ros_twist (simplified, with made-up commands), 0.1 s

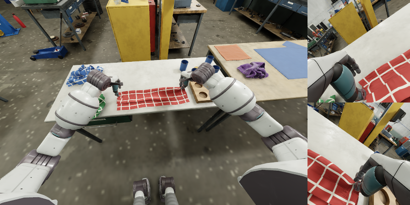R 682 -272 870, 2 -1 -100, 100 1 2, 0, tips 23 46 153, 32 65 155, 6 61 154. L 692 211 860, 1 1 -100, -100 -2 -1, 54, tips 21 -21 153, 30 -95 154, 6 -95 154. Base. Camera 178 -6 1445, 55 -5 -84, -9 -100 0

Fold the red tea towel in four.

right_twist: {linear: {x: 0.000, y: 0.000, z: 0.000}, angular: {x: 0.00, y: 0.00, z: 0.00}}
right_gripper: {position: 0.000}
right_thumb: {thumb_x: 0.000, thumb_y: 0.000, thumb_z: 0.000}
right_index: {index_x: 0.000, index_y: 0.000, index_z: 0.000}
right_middle: {middle_x: 0.000, middle_y: 0.000, middle_z: 0.000}
left_twist: {linear: {x: 0.029, y: -0.003, z: -0.033}, angular: {x: 0.00, y: 0.00, z: 0.00}}
left_gripper: {position: 0.054}
left_thumb: {thumb_x: 0.000, thumb_y: 0.000, thumb_z: 0.000}
left_index: {index_x: 0.000, index_y: 0.000, index_z: 0.000}
left_middle: {middle_x: 0.000, middle_y: 0.000, middle_z: 0.000}
cmd_vel: {linear: {x: 0.000, y: 0.000}, angular: {z: 0.00}}
